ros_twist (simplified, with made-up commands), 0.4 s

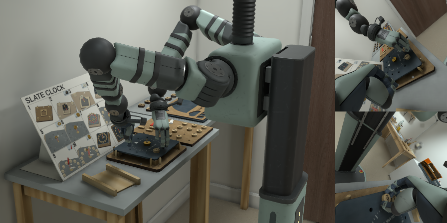R 335 -25 61, -1 0 -100, -57 82 0, 16, tips 12 23 104, 21 51 105, 5 53 105, -8 35 50. L 394 112 96, 1 0 -100, -34 94 0, 0, tips 18 -37 67, 15 -40 104, 5 -36 62, -8 -34 55. Base. Camera -424 1337 741, 45 -83 -34, -88 -48 0

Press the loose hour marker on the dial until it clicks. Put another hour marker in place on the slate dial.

right_twist: {linear: {x: 0.003, y: 0.001, z: -0.006}, angular: {x: -0.02, y: -0.01, z: -0.09}}
right_gripper: {position: 0.001}
right_thumb: {thumb_x: 0.000, thumb_y: 0.000, thumb_z: 0.000}
right_index: {index_x: 0.000, index_y: 0.000, index_z: 0.000}
right_middle: {middle_x: 0.000, middle_y: 0.000, middle_z: 0.000}
right_ring: {ring_x: 0.000, ring_y: 0.000, ring_z: 0.000}
left_twist: {linear: {x: 0.001, y: 0.000, z: 0.001}, angular: {x: 0.00, y: 0.00, z: 0.00}}
left_gripper: {position: 0.000}
left_thumb: {thumb_x: 0.000, thumb_y: 0.000, thumb_z: 0.000}
left_index: {index_x: 0.000, index_y: 0.000, index_z: 0.000}
left_middle: {middle_x: 0.000, middle_y: 0.000, middle_z: 0.000}
left_ring: {ring_x: 0.000, ring_y: 0.000, ring_z: 0.000}
cmd_vel: {linear: {x: 0.000, y: 0.000}, angular: {z: 0.000}}
